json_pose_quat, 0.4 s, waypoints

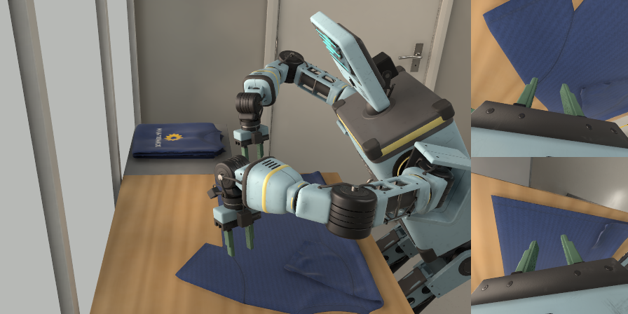R 459 -211 86, -10 14 -98, -90 -42 3, 45. L 555 265 88, -10 15 -98, -90 -43 3, 46. Base. Camera 693 1301 874, -10 -89 -45, -99 10 3
{"right": {"position": [0.459, -0.211, 0.086], "rotation": [0.033, -0.840, 0.535, 0.081], "gripper": 0.045}, "left": {"position": [0.555, 0.265, 0.088], "rotation": [0.035, -0.842, 0.531, 0.084], "gripper": 0.046}, "base": [0.000, 0.000, 0.000]}

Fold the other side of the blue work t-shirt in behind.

{"right": {"position": [0.514, -0.231, 0.071], "rotation": [0.015, -0.773, 0.633, 0.038], "gripper": 0.038}, "left": {"position": [0.636, 0.261, 0.073], "rotation": [0.017, -0.774, 0.632, 0.040], "gripper": 0.038}}
